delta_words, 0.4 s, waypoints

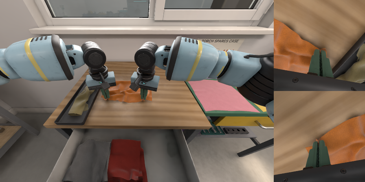R 34 330 326, 0 100 7, -95 -2 30, 2. L -150 331 333, -1 100 6, -96 1 -28, 2. Base. Head 0 42. Camera 1146, 0 67 74, 100 0 0

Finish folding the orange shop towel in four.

R right 23 up 116 away 105 tipaway 20 ccw 14 tipright 3 close 2 L left 15 up 115 away 110 tipaway 19 cw 17 tipleft 4 close 2 B500500500
